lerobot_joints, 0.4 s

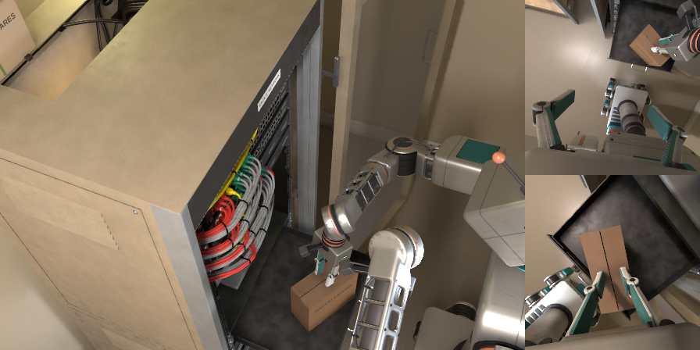R joints 89 8 -76 91 117 -118 -120, 545 40 184, 7 11 -99, 86 -50 0, 34. L joints 134 45 -75 119 -102 141 -150, 357 218 468, 0 0 -100, 0 -100 0, 144. Torso joints 209. Camera 319 782 1645, 29 -54 -79, -91 -41 -6
{"right_j1.pos": 89.1, "right_j2.pos": 7.9, "right_j3.pos": -75.8, "right_j4.pos": 90.8, "right_j5.pos": 117.0, "right_j6.pos": -117.7, "right_j7.pos": -120.1, "right_grip.pos": 24, "left_j1.pos": 133.8, "left_j2.pos": 45.0, "left_j3.pos": -74.8, "left_j4.pos": 118.7, "left_j5.pos": -101.8, "left_j6.pos": 141.3, "left_j7.pos": -149.8, "left_grip.pos": 100, "t1.pos": 209.2}

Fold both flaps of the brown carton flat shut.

{"right_j1.pos": 88.4, "right_j2.pos": 7.9, "right_j3.pos": -75.9, "right_j4.pos": 90.7, "right_j5.pos": 116.1, "right_j6.pos": -117.4, "right_j7.pos": -120.5, "right_grip.pos": 24, "left_j1.pos": 133.8, "left_j2.pos": 45.0, "left_j3.pos": -74.9, "left_j4.pos": 118.6, "left_j5.pos": -101.9, "left_j6.pos": 141.3, "left_j7.pos": -150.0, "left_grip.pos": 100, "t1.pos": 209.0}
